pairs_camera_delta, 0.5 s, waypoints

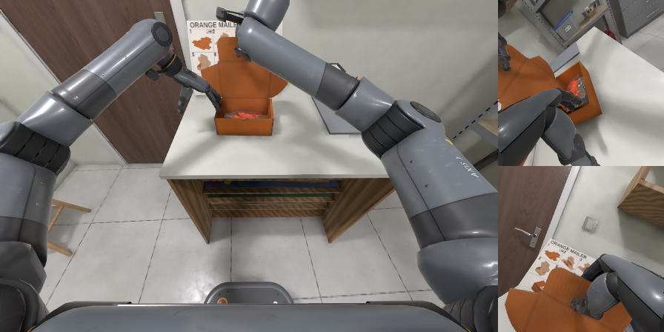R -30 -378 548, -28 23 93, 2 -97 24, 12, tips 17 30 124, 24 57 125, 6 59 125, -13 57 121. L -171 -196 597, -10 62 78, -96 13 -23, 96, tips 17 16 120, 30 -110 121, 6 -109 123, -18 -111 119. Base. Head 0 50. Camera 1226, 0 -65 -76

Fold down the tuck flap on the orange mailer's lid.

R: position x=+0 y=+9 z=+0 rotation rx=+16.6 ry=-0.1 rz=-0.3 grip=-12 thumb thumb_x=+1 thumb_y=+21 thumb_z=-7 index index_x=-1 index_y=-16 index_z=-5 middle middle_x=+0 middle_y=-9 middle_z=-3 ring ring_x=+0 ring_y=-9 ring_z=-1 | L: position x=+0 y=+9 z=+10 rotation rx=-1.8 ry=-1.5 rz=+1.6 thumb thumb_x=+0 thumb_y=+0 thumb_z=+0 index index_x=+0 index_y=+0 index_z=+0 middle middle_x=+0 middle_y=-7 middle_z=+0 ring ring_x=+0 ring_y=+0 ring_z=+0 | base forward=+0 left=+0 turn_left=+0.0 | head pan=-0.1 tilt=+0.0
